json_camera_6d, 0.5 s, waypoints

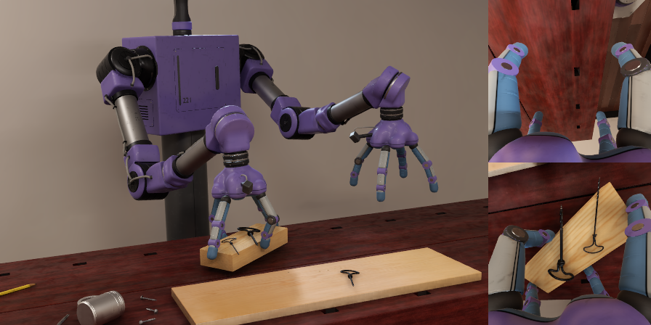R 3 184 1497, 11 99 12, -83 2 56, 83, tips 0 -52 178, 130 0 170, 0 51 178, -133 0 168. L 404 57 1733, 7 97 25, -88 -6 48, 195, tips 0 110 179, 109 -1 179, 0 -110 179, -110 0 179. Camera 490, -3 -98 -18
{"right": {"position": [0.003, 0.184, 1.497], "rotation": [-0.554, 0.164, -0.816, -0.825, 0.022, 0.564], "gripper": 0.083, "thumb": [0.000, -0.052, 0.178], "index": [0.130, 0.000, 0.170], "middle": [0.000, 0.051, 0.178], "ring": [-0.133, 0.000, 0.168]}, "left": {"position": [0.404, 0.057, 1.733], "rotation": [-0.478, 0.255, -0.840, -0.875, -0.059, 0.480], "gripper": 0.195, "thumb": [0.000, 0.110, 0.179], "index": [0.109, -0.001, 0.179], "middle": [0.000, -0.110, 0.179], "ring": [-0.110, 0.000, 0.179]}}

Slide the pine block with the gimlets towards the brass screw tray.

{"right": {"position": [0.019, 0.195, 1.496], "rotation": [-0.506, 0.169, -0.846, -0.854, 0.035, 0.519], "gripper": 0.068, "thumb": [0.000, -0.032, 0.172], "index": [0.123, 0.000, 0.174], "middle": [0.000, 0.023, 0.168], "ring": [-0.130, 0.000, 0.171]}, "left": {"position": [0.404, 0.057, 1.733], "rotation": [-0.475, 0.258, -0.842, -0.877, -0.060, 0.477], "gripper": 0.195, "thumb": [0.000, 0.110, 0.179], "index": [0.110, -0.001, 0.179], "middle": [0.000, -0.110, 0.179], "ring": [-0.110, 0.000, 0.179]}}
